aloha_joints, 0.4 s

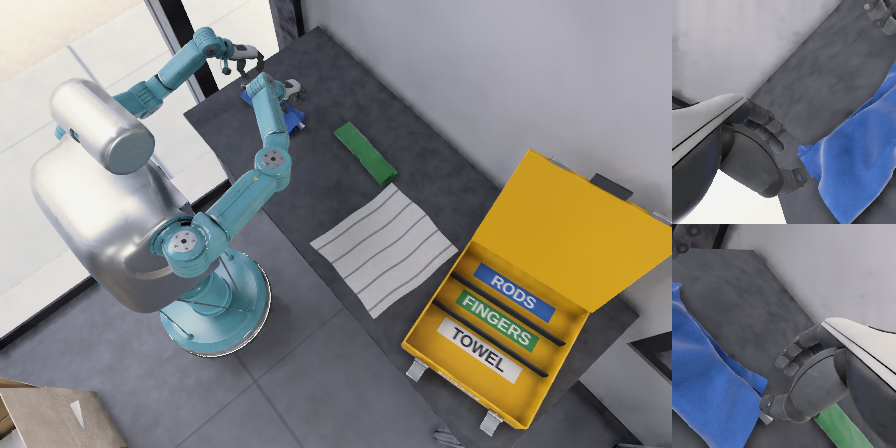R joints 88 -6 -87 57 46 -68 63, 625 78 89, 0 0 -100, 99 11 0, 38, tips 15 20 124, 21 73 125, 4 74 125. L joints 49 28 -20 90 30 -83 13, 619 278 89, 0 0 -100, -100 10 0, 34, tips 16 -24 124, 21 -72 125, 4 -73 125. Torso joints 264. Base. Camera 115 -754 1339, 24 31 -92, 73 -69 -4
[0.852, 0.489, -0.348, 1.576, 0.532, -1.441, 0.226, 0.35, 0.016, -0.024, 0.124, 0.021, -0.072, 0.125, 0.004, -0.073, 0.125, 1.532, -0.100, -1.518, 0.991, 0.794, -1.189, 1.104, 0.40, 0.015, 0.020, 0.124, 0.021, 0.073, 0.125, 0.004, 0.074, 0.125, 0.264, 0.000, 0.000, 0.000]

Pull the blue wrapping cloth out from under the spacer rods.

[0.852, 0.493, -0.346, 1.564, 0.535, -1.429, 0.216, 0.42, 0.015, -0.020, 0.124, 0.021, -0.073, 0.125, 0.004, -0.074, 0.125, 1.528, -0.114, -1.517, 0.966, 0.790, -1.178, 1.098, 0.40, 0.015, 0.021, 0.124, 0.021, 0.073, 0.125, 0.004, 0.074, 0.125, 0.264, 0.000, 0.000, 0.000]
